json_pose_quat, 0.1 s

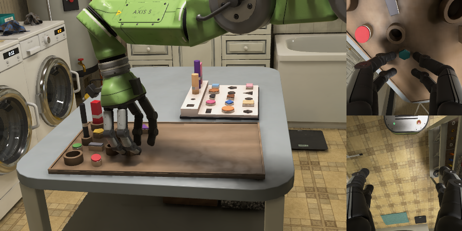R 388 -28 127, 0 0 -100, 0 100 0, 126, tips 18 -74 147, 18 74 147, -18 74 147, -18 -74 147. L 181 587 34, -5 -22 -97, 98 -22 0, 29, tips 19 23 147, 18 -23 147, -18 -23 146, -18 23 146. Base. Camera -523 235 401, 87 33 -37, 34 -94 -5
{"right": {"position": [0.388, -0.028, 0.127], "rotation": [0.001, 0.000, -1.000, 0.000], "gripper": 0.126, "thumb": [0.018, -0.074, 0.147], "index": [0.018, 0.074, 0.147], "middle": [-0.018, 0.074, 0.147], "ring": [-0.018, -0.074, 0.147]}, "left": {"position": [0.181, 0.587, 0.034], "rotation": [0.071, 0.776, 0.621, -0.088], "gripper": 0.029, "thumb": [0.019, 0.023, 0.147], "index": [0.018, -0.023, 0.147], "middle": [-0.018, -0.023, 0.146], "ring": [-0.018, 0.023, 0.146]}, "base": [0.000, 0.000, 0.000]}

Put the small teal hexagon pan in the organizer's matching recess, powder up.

{"right": {"position": [0.387, -0.028, 0.127]}, "left": {"position": [0.181, 0.587, 0.032], "rotation": [0.070, 0.776, 0.621, -0.088], "gripper": 0.030, "middle": [-0.018, -0.022, 0.146]}}
